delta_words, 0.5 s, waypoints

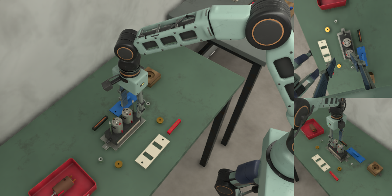R -48 821 605, 0 100 0, -78 0 63, 59. Base. Camera 1841, 0 79 62, 100 -1 0

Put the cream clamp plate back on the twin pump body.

R right 67 down 54 near 80 tipaway 0 open 7 B500500500
